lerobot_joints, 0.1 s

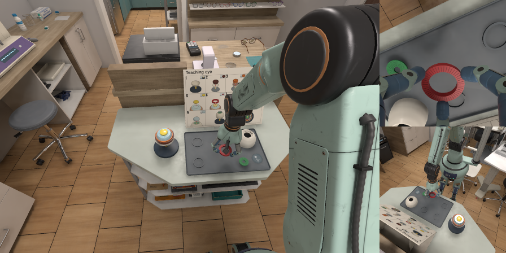R joints 5 23 116 1 33 -36, 414 -42 98, 0 0 -100, 87 49 0, 52, tips 0 -34 147, 29 17 146, -29 17 146. Torso joints 271. Base. Camera 48 194 718, 64 -14 -76, -21 -98 0
{"j1.pos": 5.4, "j2.pos": 22.6, "j3.pos": 116.4, "j4.pos": 1.1, "j5.pos": 33.0, "j6.pos": -35.5, "grip.pos": 36, "thumb_x.pos": 0.0, "thumb_y.pos": -33.5, "thumb_z.pos": 146.6, "index_x.pos": 29.2, "index_y.pos": 17.1, "index_z.pos": 146.2, "middle_x.pos": -29.5, "middle_y.pos": 17.0, "middle_z.pos": 146.2, "t1.pos": 271.5, "forward.pos": 0.0, "left.pos": 0.0, "turn_left.pos": 0.0}

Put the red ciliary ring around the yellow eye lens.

{"j1.pos": 0.7, "j2.pos": 22.0, "j3.pos": 112.7, "j4.pos": -0.1, "j5.pos": 37.2, "j6.pos": -39.4, "grip.pos": 34, "thumb_x.pos": 0.0, "thumb_y.pos": -32.3, "thumb_z.pos": 146.4, "index_x.pos": 26.7, "index_y.pos": 15.9, "index_z.pos": 146.5, "middle_x.pos": -27.0, "middle_y.pos": 15.8, "middle_z.pos": 146.5, "t1.pos": 271.4, "forward.pos": 0.0, "left.pos": 0.0, "turn_left.pos": 0.0}
